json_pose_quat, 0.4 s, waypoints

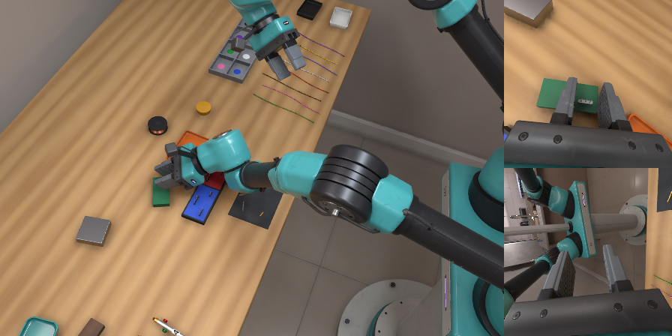R 611 -177 291, -66 54 -51, 60 -2 -80, 40. L 865 15 39, 81 27 -53, 33 -94 1, 30. Camera 565 677 1079, 7 -58 -81, -97 -21 6
{"right": {"position": [0.611, -0.177, 0.291], "rotation": [0.477, -0.703, -0.512, 0.125], "gripper": 0.040}, "left": {"position": [0.865, 0.015, 0.039], "rotation": [0.077, -0.861, -0.147, -0.481], "gripper": 0.030}}

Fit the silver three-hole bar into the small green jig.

{"left": {"position": [0.861, 0.014, 0.057]}}
